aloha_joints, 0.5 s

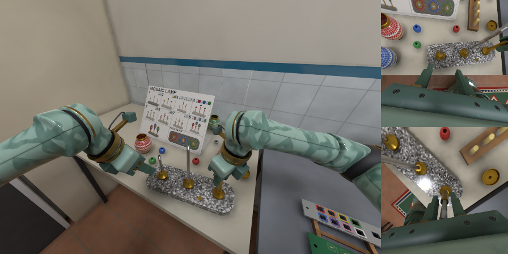R joints 91 42 -68 127 125 -125 -83, 451 -142 112, 16 8 -98, 47 -88 0, 29. L joints 90 40 -61 125 108 -105 -114, 495 88 161, 34 -36 -87, -73 -69 1, 54. Torso joints 208. Base. Head -8 32. Camera 215 -12 462, 84 -12 -53, -14 -99 0
[1.566, 0.705, -1.072, 2.180, 1.891, -1.835, -1.992, 0.49, 1.592, 0.732, -1.194, 2.214, 2.177, -2.174, -1.452, 0.26, 0.208, 0.000, 0.000, 0.000, -0.139, 0.559]

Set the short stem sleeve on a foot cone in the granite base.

[1.566, 0.706, -1.072, 2.181, 1.891, -1.835, -1.992, 0.49, 1.845, 0.724, -1.204, 2.134, 2.441, -2.226, -1.424, 0.26, 0.208, 0.000, 0.000, 0.000, -0.139, 0.560]
